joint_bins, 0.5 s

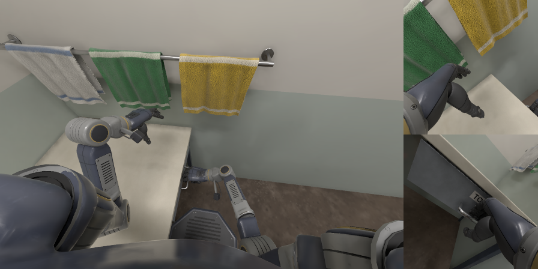R joints -83 10 68 63 59 -65 -104, 318 115 687, -1 42 -91, -3 91 42, 24, tips 15 27 124, 21 68 125, 4 66 125, -12 65 122, -28 70 109. L joints 72 21 -46 133 42 -94 -6, 410 252 1022, 23 -13 -96, -96 16 -25, 96, tips 15 12 123, 21 -105 124, 4 -106 125, -13 -107 122, -28 -104 102. Torso joints 604. Base. Head 9 54. Camera 104 12 1455, 58 9 -81, 15 -99 0

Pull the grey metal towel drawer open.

127 129 127 129 127 129 130 33 128 132 128 128 123 128 128 125 128 128 125 128 128 128 128 128 128 128 128 128 128 128 255 128 128 128 128 128 128 128 128 128 128 128 128 128 128 128 128 128 128 128 128 128
